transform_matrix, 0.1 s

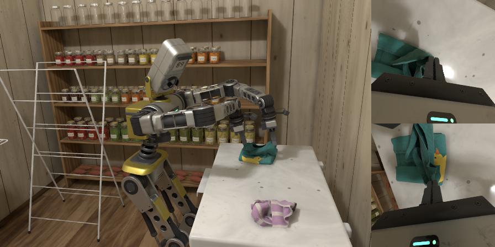R 442 96 959, 23 23 -95, 19 -96 -18, 2. L 587 110 959, 23 -6 -97, 19 -98 11, 3. Base. Camera 724 -1401 1535, -35 89 -30, 93 36 -4
right matrix: 0.955 0.193 0.227 0.442 0.141 -0.964 0.227 0.096 0.263 -0.185 -0.947 0.959; gripper: 0.002
left matrix: 0.954 0.191 0.231 0.587 0.210 -0.976 -0.061 0.110 0.214 0.106 -0.971 0.959; gripper: 0.003
base: 0.000 0.000 0.000

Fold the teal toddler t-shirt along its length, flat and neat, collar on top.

right matrix: 0.953 0.178 0.243 0.445 0.128 -0.969 0.209 0.064 0.273 -0.168 -0.947 0.959; gripper: 0.001
left matrix: 0.951 0.180 0.252 0.590 0.188 -0.982 -0.008 0.080 0.246 0.055 -0.968 0.959; gripper: 0.005
